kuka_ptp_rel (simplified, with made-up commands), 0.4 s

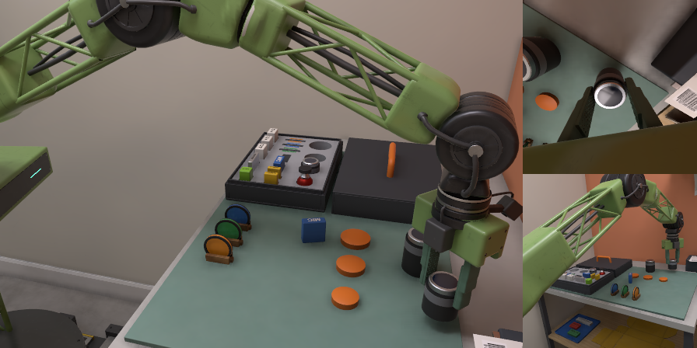R joints 20 60 54 0 66 -53, 1058 -353 887, 0 0 -100, 55 -84 0, 49. Torso joints 586. Base. Camera 834 -883 1332, -6 90 -44, 100 6 -1

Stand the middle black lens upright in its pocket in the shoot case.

PTP_REL {A1 -2.68, A2 -5.85, A3 6.14, A4 0.01, A5 -0.31, A6 2.68}
GRIP(39.3)
